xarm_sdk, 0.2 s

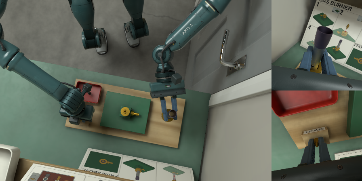R 602 -207 47, 22 -11 -97, 41 91 -1, 11. L 675 112 182, 96 -9 -27, -10 -100 0, 21. Base. Camera 683 -13 1016, -14 4 -99, 23 97 0
right.set_servo_cartesian([602.2, -207.2, 46.5, -179.4, 14.4, 156.0])
right.set_gripper_position(83)
left.set_servo_cartesian([675.4, 112.4, 182.3, 179.3, -74.4, -4.8])
left.set_gripper_position(161)
base.move(0.0, 0.0, 0.0)

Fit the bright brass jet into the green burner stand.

right.set_servo_cartesian([602.2, -205.7, 57.5, -179.4, 14.4, 155.9])
right.set_gripper_position(0)
left.set_servo_cartesian([675.2, 112.3, 182.9, 179.3, -74.5, -4.8])
left.set_gripper_position(74)
base.move(0.0, 0.1, 0.0)
